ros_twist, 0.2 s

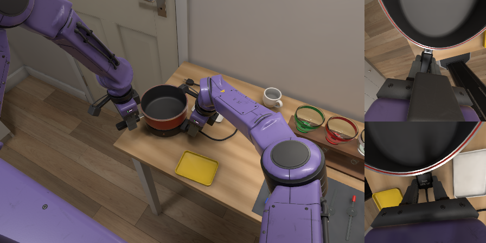R 562 91 33, -1 25 -97, 100 3 0, 37. L 447 267 85, 0 0 -100, -48 -88 0, 25. Camera 108 -144 741, 51 32 -80, 50 -87 -3

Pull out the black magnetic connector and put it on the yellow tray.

right_twist: {linear: {x: 0.000, y: -0.042, z: 0.010}, angular: {x: 0.00, y: 0.00, z: 0.00}}
right_gripper: {position: 0.000}
left_twist: {linear: {x: 0.000, y: 0.000, z: 0.000}, angular: {x: 0.00, y: 0.00, z: 0.00}}
left_gripper: {position: 0.000}
